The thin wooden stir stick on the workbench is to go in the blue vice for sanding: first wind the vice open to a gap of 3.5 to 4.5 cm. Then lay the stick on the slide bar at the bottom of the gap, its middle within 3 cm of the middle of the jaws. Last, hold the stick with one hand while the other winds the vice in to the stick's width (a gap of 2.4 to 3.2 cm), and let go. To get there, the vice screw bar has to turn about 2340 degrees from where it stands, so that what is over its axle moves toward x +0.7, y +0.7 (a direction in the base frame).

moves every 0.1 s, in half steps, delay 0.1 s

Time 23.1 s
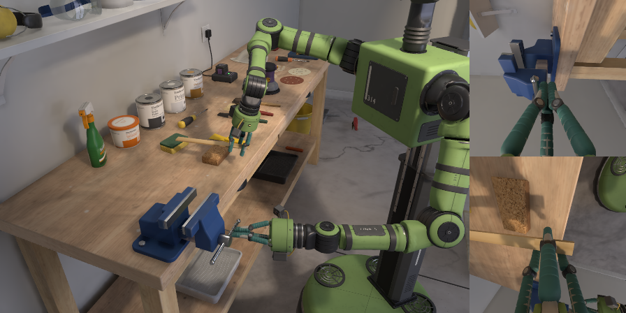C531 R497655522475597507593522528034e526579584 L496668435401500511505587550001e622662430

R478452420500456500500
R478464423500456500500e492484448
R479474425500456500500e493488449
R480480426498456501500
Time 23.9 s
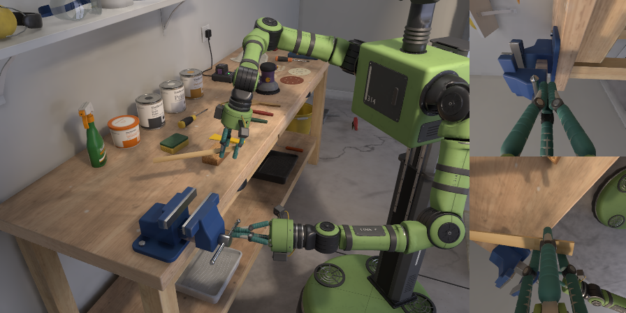C531 R490644495475597493566522572034e523575566 L496668435401500511505587550001e622662429

R481490431500456500500
R482490432500454500500
R482490432498454501500
R482488432498456501500
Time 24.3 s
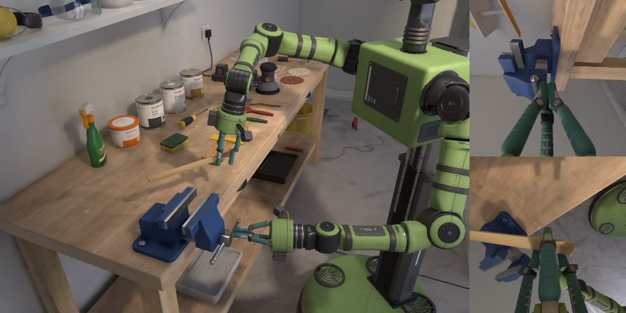C531 R487642483479597487544522587034e523577557 L496668435401500510505587550001e622662429

R482488432498456501500
R482488432500456500500
R482490432500456500500
R483490437500458500500
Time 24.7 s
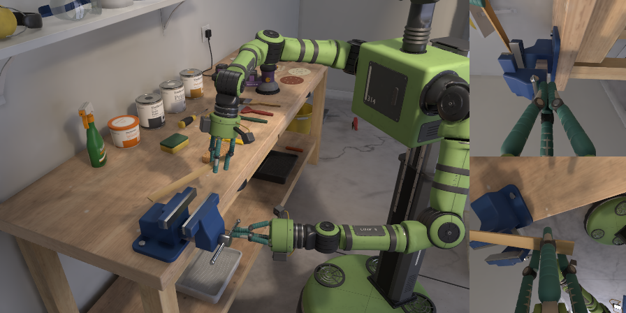C531 R484640471483597481519522596034e523580546 L496668435401500510505587550001e622662429

R486492443500462500500
R489492450498468501500
R491494459498474501500
R492494468500480503500
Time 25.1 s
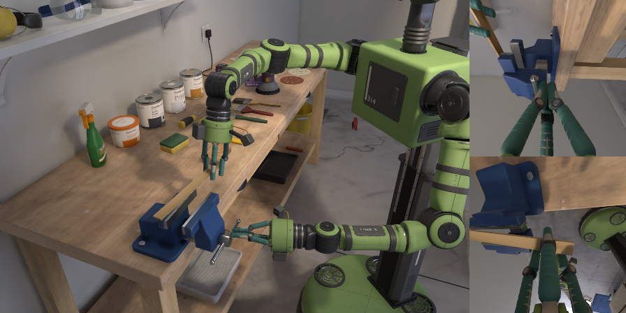C531 R482639461488597477497522597034e526584534 L496668435401500511505587550001e622662429

R494496479501486502500
R499498488500492500500
R499500496
hold
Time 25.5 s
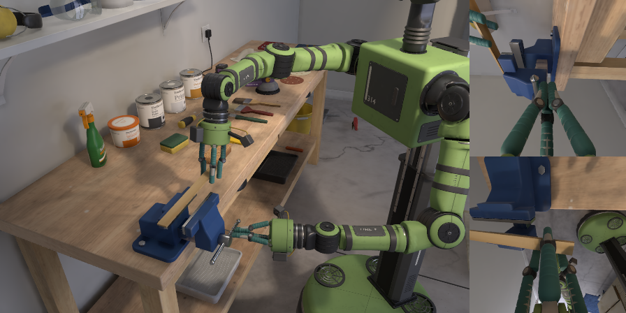C531 R481638457490597477489522597034e529585526 L496668435401500511505587550001e622662429

hold
hold
R500514503
R499532506498500501500
R498554507
